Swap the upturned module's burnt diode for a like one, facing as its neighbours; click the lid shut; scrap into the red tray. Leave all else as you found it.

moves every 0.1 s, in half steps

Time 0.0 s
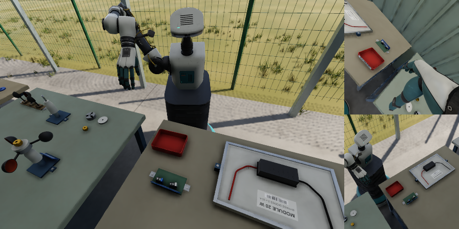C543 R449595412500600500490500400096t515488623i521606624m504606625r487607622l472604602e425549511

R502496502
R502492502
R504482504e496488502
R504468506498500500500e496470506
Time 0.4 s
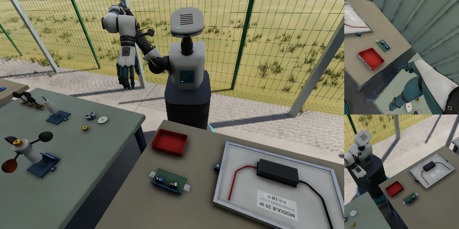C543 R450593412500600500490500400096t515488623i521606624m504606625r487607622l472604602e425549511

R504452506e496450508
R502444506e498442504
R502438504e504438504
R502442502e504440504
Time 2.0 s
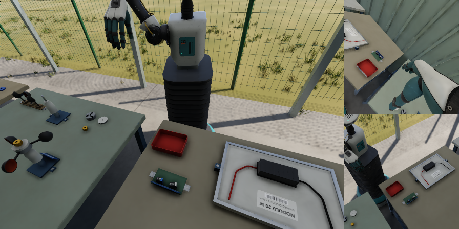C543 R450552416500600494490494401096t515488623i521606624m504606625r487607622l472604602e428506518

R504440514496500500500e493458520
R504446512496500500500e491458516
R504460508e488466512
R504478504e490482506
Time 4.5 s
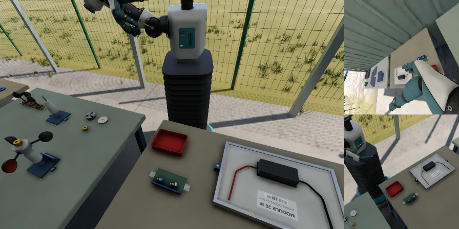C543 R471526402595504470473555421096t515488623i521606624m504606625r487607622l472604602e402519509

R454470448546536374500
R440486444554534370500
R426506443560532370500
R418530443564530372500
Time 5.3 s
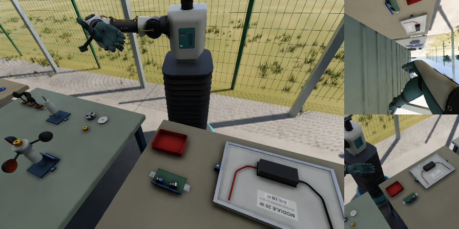C543 R438540379505457410580556478096t515488623i521606624m504606625r487607622l472604602e388558501

R455632474572520381500
R473638485572518385500
R490640492570514391500
R504624500566512396500
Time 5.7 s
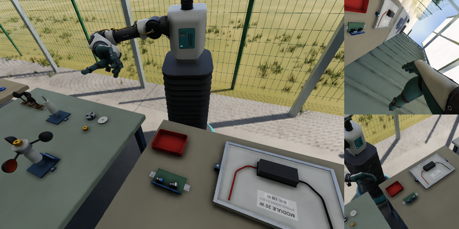C543 R431569376481511403598494480096t515488623i521606624m504606625r487607622l472604602e388577500

R514616508562510398500
R526600511557508404500
R532586513553506414500
R539574515549502422500
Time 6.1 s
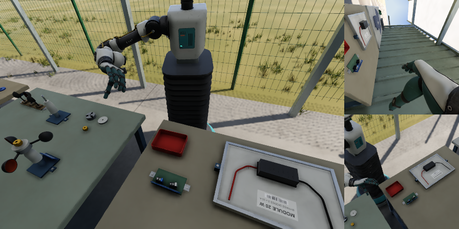C543 R436591379497555416578448464096t515488623i521606624m504606625r487607622l472604602e392592501

R539562517544502430500
R537550517538500441500
R535538515532500451500
R530528513525500463500
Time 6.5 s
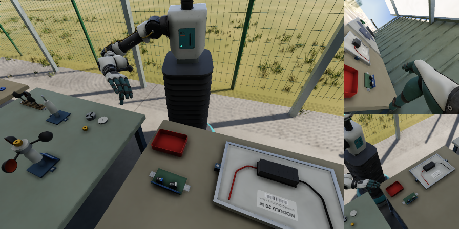C543 R444601383522570432554434449096t515488623i521606624m504606625r487607622l472604602e395599501

R524518509519500473500
R516510505511500484500
R508502502
hold
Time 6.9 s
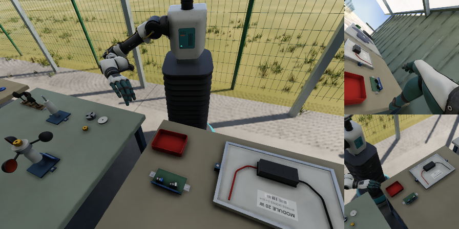C543 R446604384529572437547432444096t515488623i521606624m504606625r487607622l472604602e397603502

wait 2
R504496500500500500500
R502498498502500498500
R498498496504504494500
R490502486512510486500
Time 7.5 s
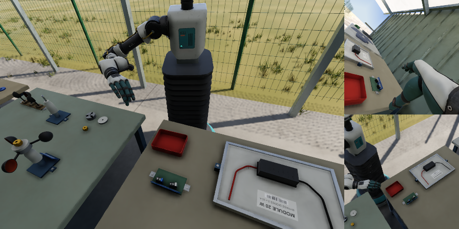C543 R446604384530572438546432443096t515488623i521606624m504606625r487607622l472604602e397603501

R479508475527522469500
R473512461540532451500
R472518451550540434500
R480520445553542426500
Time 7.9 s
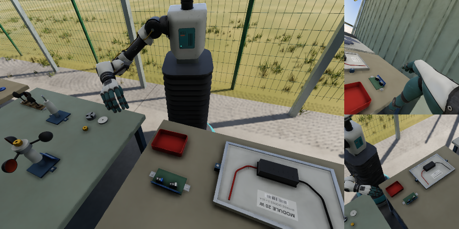C543 R441607377544575451508442419096t515488623i521606624m504606625r487607622l472604602e405616494

R494522444557542422500
R510518446557540422500
R524514451554536428500
R529510459546530440500
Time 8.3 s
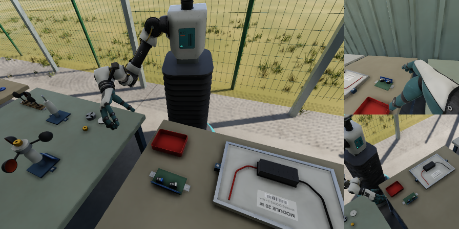C543 R443611368566565462469478408096t515488623i521606624m504606625r487607622l472604602e421628478

R523506473531520461500
R516500487517512477500
R508498498
hold
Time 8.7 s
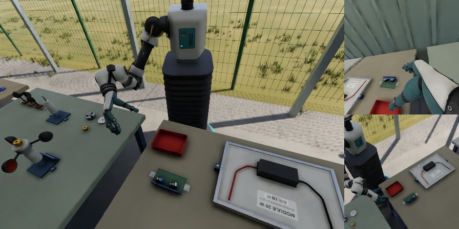C543 R446612364575556465457500410096t515488623i521606624m504606625r487607622l472604602e429631471

hold
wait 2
R504494502
hold
hold
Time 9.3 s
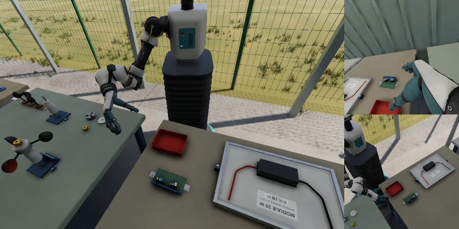C543 R447611364574557465458499409096t515488623i521606624m504606625r487607622l472604602e429631471

R502494502
hold
hold
B500501500
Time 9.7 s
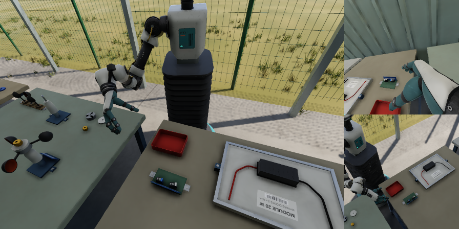C543 R447611364574557465458499409096t515488623i521606624m504606625r487607622l472604602e429630471

B501505500
B502513501
B503522501
B503531502
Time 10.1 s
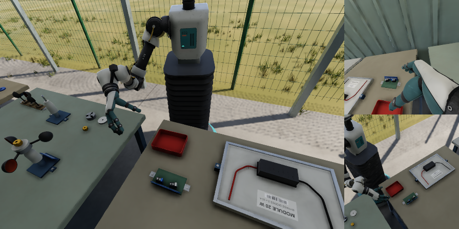C543 R451611363575556465458499409096t515488623i521606624m504606625r487607622l472604602e434631469

B504539502
B505547503
B506553503
B507559503
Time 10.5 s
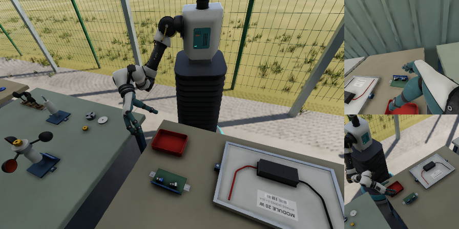C543 R470611359575557465458499409096t515488623i521606624m504606625r487607622l472604602e452631465

B508564503
B508568504
B508570504
B508573504
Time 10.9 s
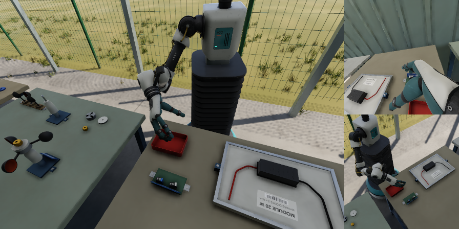C543 R499611352575557466459499409096t515488623i521606624m504606625r487607622l472604602e479631458

B508574504
B508574505
B508573504
B508572504
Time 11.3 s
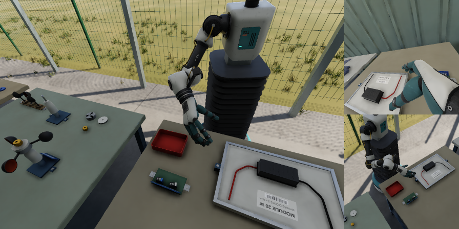C543 R531611346576557467460499408096t515488623i521606624m504606625r487607622l472604602e509630452

B508568504
B508564504
B507559503
B506553503
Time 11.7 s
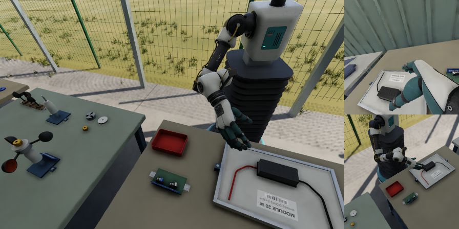C543 R559611340576557468461499408096t515488623i521606624m504606625r487607622l472604602e536630446

B505547503
B505540502
B504533502
B503523501
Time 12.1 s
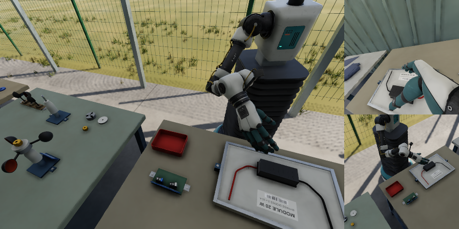C543 R577611337576557468462499408096t515488623i521606624m504606625r487607622l472604602e553630443

B501515501
hold
hold
hold
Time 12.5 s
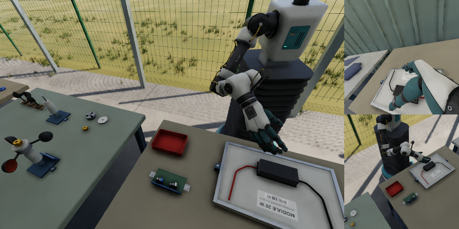C543 R581611336576557468462499407096t515488623i521606624m504606625r487607622l472604602e557630442

hold
hold
hold
R504496502
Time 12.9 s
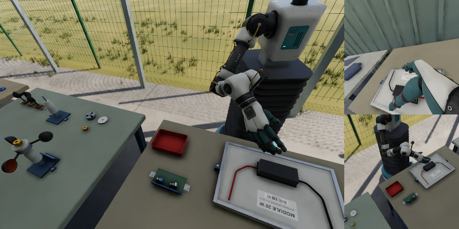C543 R581611336576557468462499407096t515488623i521606624m504606625r487607622l472604602e557631442

hold
hold
R502496502 E492502
E468508
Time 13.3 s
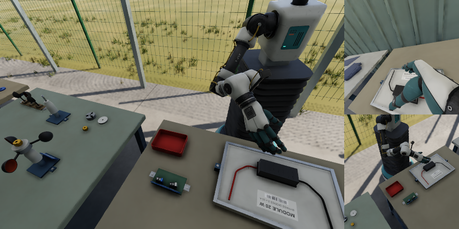C543 R580611336576557468462499407096t515488623i521606624m504606625r487607622l472604602e557630442

E434517
E402526
E384531
E385530
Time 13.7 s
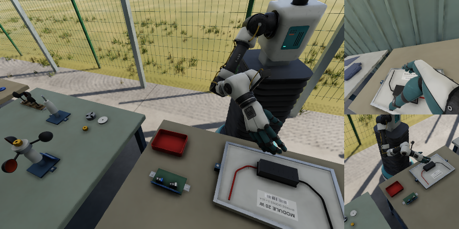C543 R581611336576557468462499407096t515488623i521606624m504606625r487607622l472604602e557631442

E406525
E440516
hold
hold
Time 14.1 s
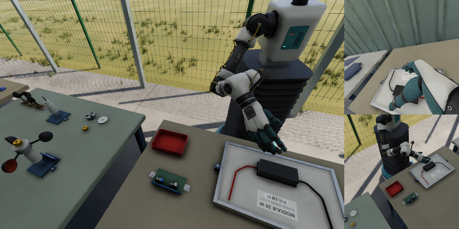C543 R580611336576557468462499407096t515488623i521606624m504606625r487607622l472604602e557631442

hold
hold
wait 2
R504506499501500504500t500506501i500494501m500493500r500493500l500495503
R508520494504500512500t500512501i500488501m500488500r500488500l500491505
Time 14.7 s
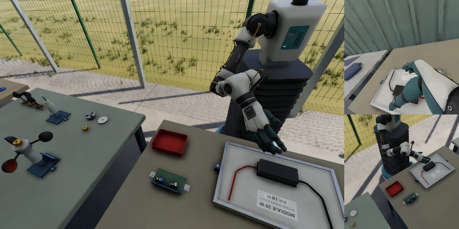C543 R580611336576557468462499407096t515490624i521604625m504605625r488605622l472603603e558631442

R514552485512500529500t500513501i500488501m500488500r500488500l500491504
R522580476518502544500t500505500i500496500m500495500r500495500l501496502
R527600469525502553500t500501500r500496500l500497501
R528598471525502553500t500509501i500495500m500498500r500498500l500498501
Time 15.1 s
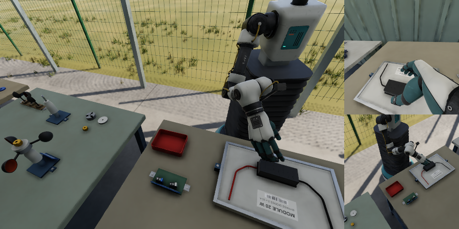C543 R583626332559577475462499408079t515500624i521594626m504594625r488594622l472595607e576635433

R521574482519500541500t500502500i500498500l500499501
R513544490509500526500t500511500i500496500m500497500
R503516498504500512500t500497499i500501500m500499500
hold
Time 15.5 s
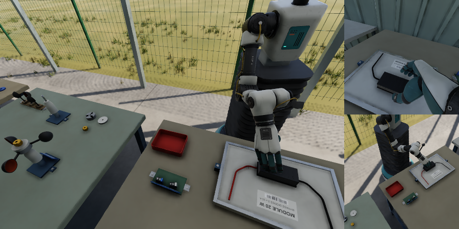C543 R585638329543589482462500408068t515508625i521590626m504591625r488592622l472592608e590635429

hold
R504498502
hold
R508504494
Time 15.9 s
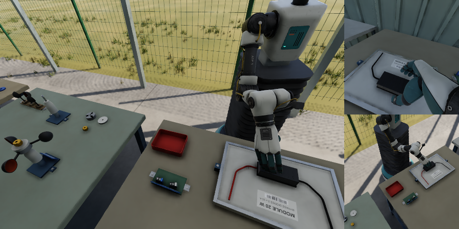C543 R585638329542589483462500408074t515503624i521591626m504591625r488592622l473592608e590635429

R518516481
R524530472
R522538476
R512538486
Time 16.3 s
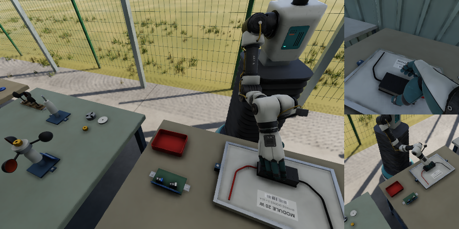C543 R588643325542589483462500408074t515503624i521591626m504591625r488592622l473592608e594634427

R506536498
R501528502
R502518503
hold
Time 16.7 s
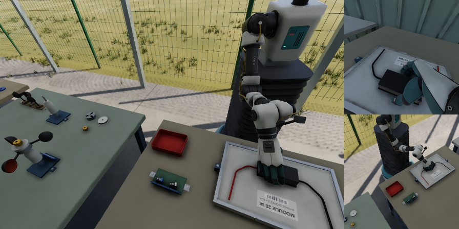C543 R589649324542589483462500408074t515503624i521591626m504591625r488592622l473592608e594635429

hold
R501496502
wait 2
Rt500507500i500496500m500495500r500495500l500494501
Rl500494501
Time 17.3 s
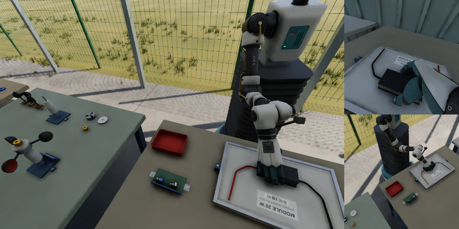C543 R589650325542589482462500408073t515503624i521591626m504591625r488592622l473591608e594635429

Rt500506500i500496500m500495500r500495500l500496500
Rt500505500i500496500m500495500r500495500l499504499
Rt500505500i500496500m500495500r500495500
Ri500496500m500495500r500495500
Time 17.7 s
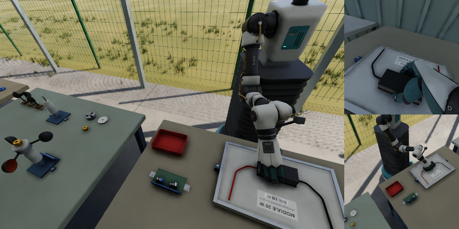C543 R589650325542589483462500408058t515511624i521585626m504583625r488584622l473588610e594635429

Rt500499500i500496500m500495500r500495500l500502499
Ri500495500m500495500r500495500
Ri500495500m500500499r500499500
Ri500495500m500501500r500501500
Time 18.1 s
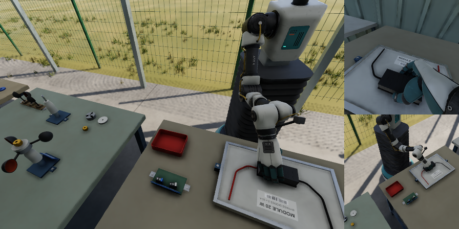C543 R589650324542589482462500408055t515510624i521580626m504580625r488580622l473587610e594635429

Rt500509500m500497500r500499500
Rt502529496i500486498m500491499r500496499l499502499
Rt504544487i499477494m500487497r500494499l499501500
Rt504548483i499473493m500485496r500493499l499500500
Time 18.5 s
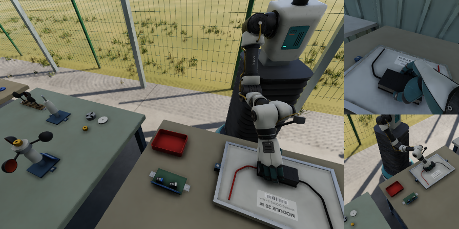C543 R589650325542589483462500408050t515514624i521578625m504579625r487579621l473587610e594635429

Rt505549482i499472492m500483495
Ri500471492
Rt505548482
Rm501483496l500499500
hold
hold
R503496500
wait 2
R503494500
R503488500
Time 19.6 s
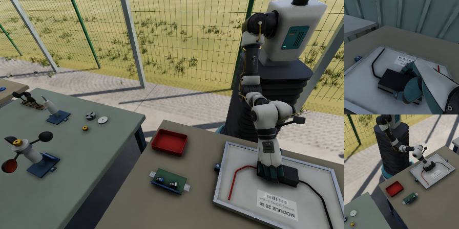C543 R589650325542589483462500408049t515514625i521578625m504579625r487579621l473586610e594635429

R503478500
R503466500
R501454502
R502456503
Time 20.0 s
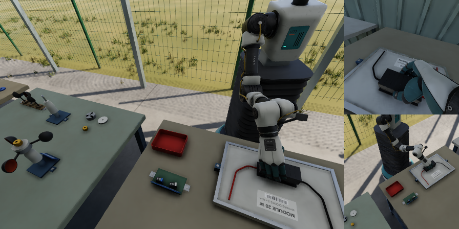C543 R589645324542589482462500408049t516514625i521578625m504578626r487579622l473586610e595634428

R501466504
R501472502
R501482502
R501490502
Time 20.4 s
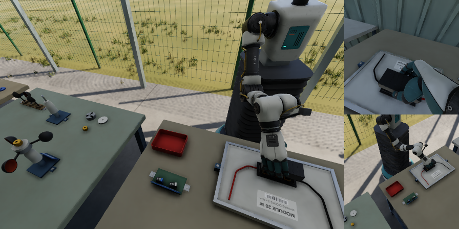C543 R589640324542589482462500408049t516514625i521578625m504578626r487579622l473586610e594633426

hold
hold
R498496494
R493498480
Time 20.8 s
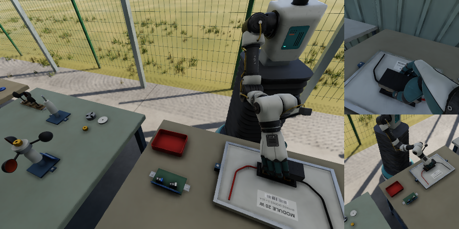C543 R588640324542589482462500408049t516514625i521578625m504578626r487579622l473586610e594633426

R481502452t502548481r501493499l500499500
R470506427
R462508411
R464512412
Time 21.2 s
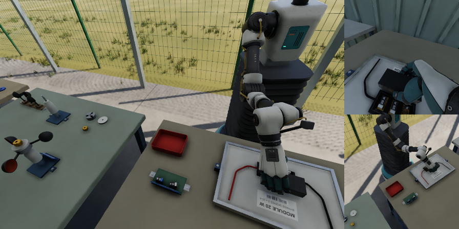C543 R582642309543589483462501408049t516514624i521578625m504579626r488579622l473585610e590625417

R471520432
R483528458
R494534482
R499534496
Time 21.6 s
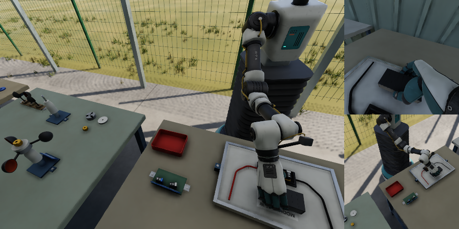C543 R579648301542589483462500408049t516514624i521578625m504579626r488579622l473585610e588618409

R502526503
R502516503
hold
hold
